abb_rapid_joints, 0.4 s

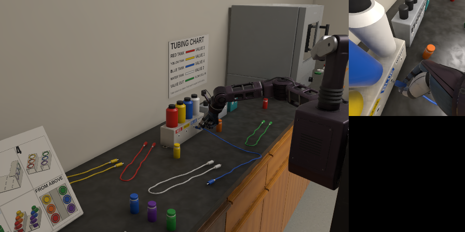R joints 95 25 -105 72 77 -65 144, 658 -86 55, 36 57 -74, 22 -82 -53, 4, tips 14 26 105, 14 48 105, 5 37 55, -8 36 49, -18 35 44. Torso joints 705. Base. Camera -357 964 653, 71 -62 -35, -66 -76 1
MoveAbsJ [94.9,25.2,-104.7,72.1,77.1,-64.7,144.4], vmax, fine, tool0;
g_MoveTo 3.6;
Set_thumb [13.8,26.1,104.5];
Set_index [13.6,47.7,105.3];
Set_middle [5.4,36.9,54.9];
Set_ring [-8.1,35.9,48.8];
Set_little [-17.7,34.6,44.2];
Set_torso [704.6];
Set_base [0.0,0.0,0.0];

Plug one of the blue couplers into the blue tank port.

MoveAbsJ [94.3,23.1,-104.1,67.7,78.3,-64.8,141.4], vmax, fine, tool0;
g_MoveTo 0.0;
Set_thumb [14.5,32.4,103.0];
Set_index [14.5,41.7,103.3];
Set_middle [5.3,36.8,55.0];
Set_ring [-8.2,35.6,48.1];
Set_little [-17.5,34.6,44.3];
Set_base [0.1,0.0,0.0];
